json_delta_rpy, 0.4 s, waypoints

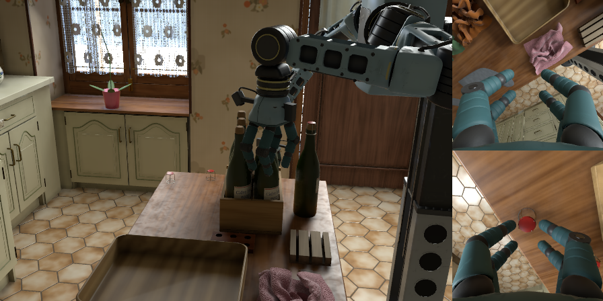R 370 -374 40, 0 0 -100, 38 92 1, 32, tips 18 -24 131, 19 24 131, -19 24 131, -19 -24 131. L 308 439 393, 0 0 -100, -52 -85 0, 38, tips 19 27 131, 19 -27 131, -19 -27 131, -19 26 131. Base. Camera 245 1291 724, 16 -93 -34, -98 -17 1

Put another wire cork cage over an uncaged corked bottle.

{"right": {"position": {"x": -0.1, "y": -0.1, "z": -0.2}, "rotation": {"roll": 0.1, "pitch": 0.0, "yaw": 0.3}, "grip": 0.19, "thumb": {"thumb_x": 0.0, "thumb_y": 5.0, "thumb_z": 0.0}, "index": {"index_x": 0.0, "index_y": -5.0, "index_z": 0.0}, "middle": {"middle_x": 0.0, "middle_y": -5.0, "middle_z": 0.0}, "ring": {"ring_x": 0.0, "ring_y": 5.0, "ring_z": 0.0}}, "left": {"position": {"x": -0.6, "y": 0.6, "z": -0.3}, "rotation": {"roll": 0.3, "pitch": 0.0, "yaw": 0.0}, "thumb": {"thumb_x": 0.0, "thumb_y": -0.1, "thumb_z": 0.0}, "index": {"index_x": 0.0, "index_y": -0.8, "index_z": -0.1}, "middle": {"middle_x": 0.0, "middle_y": 0.2, "middle_z": 0.0}, "ring": {"ring_x": 0.0, "ring_y": -0.3, "ring_z": 0.0}}}
